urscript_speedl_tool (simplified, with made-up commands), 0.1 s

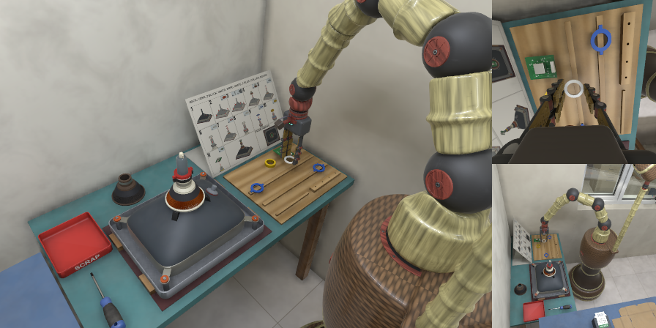R 205 767 996, -1 100 1, 59 1 -81, 41. Base. Camera 834, 3 63 77, 100 -5 0

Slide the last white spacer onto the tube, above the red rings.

speedl(in_tool([-0.206, 0.019, -0.139, 0.00, 0.00, 0.00]), a=5)
rq_move(193)
set_base([0.000, 0.000, 0.00])
